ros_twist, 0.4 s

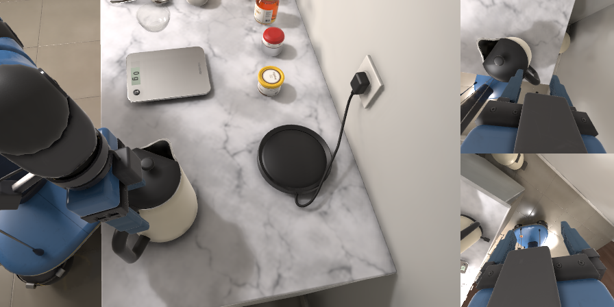R 682 -216 1144, 0 0 -100, 0 -100 0, 94. L 680 110 1190, 21 8 -97, 73 -68 10, 58. Camera 861 63 1645, -23 38 -90, 82 57 3

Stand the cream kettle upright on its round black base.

right_twist: {linear: {x: 0.000, y: 0.000, z: 0.000}, angular: {x: 0.00, y: 0.00, z: 0.00}}
right_gripper: {position: 0.094}
left_twist: {linear: {x: -0.034, y: -0.077, z: -0.019}, angular: {x: -0.07, y: -0.18, z: 0.67}}
left_gripper: {position: 0.058}
